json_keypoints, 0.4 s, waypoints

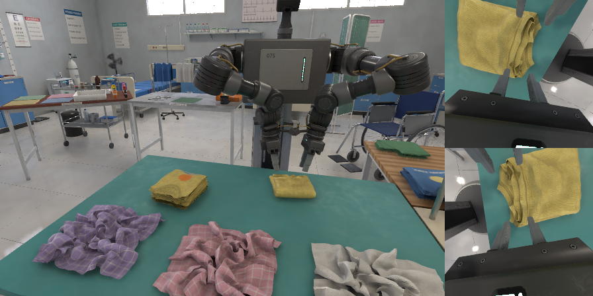R 344 -40 839, 9 21 -97, 100 -1 9, 37. L 345 72 840, 9 -21 -97, -100 -1 -9, 37. Base. Camera 1255 -196 1277, -93 -6 -37, -6 100 0
{"right": {"points": [333.8, -64.7, 956.3, 315.9, -39.5, 837.0, 372.5, -40.0, 841.9]}, "left": {"points": [334.7, 97.6, 956.7, 316.6, 72.2, 837.4, 373.3, 72.7, 842.2]}, "base": [0.0, 0.0, 0.000]}

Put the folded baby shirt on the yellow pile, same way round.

{"right": {"points": [331.2, -64.8, 953.9, 310.0, -39.8, 833.5, 378.4, -40.4, 841.0]}, "left": {"points": [331.6, 97.8, 954.2, 310.1, 72.4, 833.9, 378.6, 73.1, 841.2]}}
